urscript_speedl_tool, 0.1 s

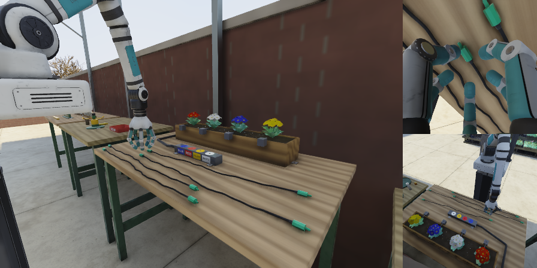R -302 258 900, -3 100 3, 78 4 -62, 50, tips 0 -33 147, 31 -10 147, 20 27 147, -20 27 147, -31 -10 147. Base. Camera 1119, -1 22 97, 100 3 0

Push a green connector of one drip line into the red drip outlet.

speedl(in_tool([-0.009, -0.009, 0.078, -0.06, -0.02, 0.31]), a=5)
rq_move(173)
set_thumb([0.000, 0.000, 0.000])
set_index([0.000, 0.000, 0.000])
set_middle([0.000, 0.000, 0.000])
set_ring([0.000, 0.000, 0.000])
set_little([0.000, 0.000, 0.000])
set_base([0.000, 0.000, 0.00])
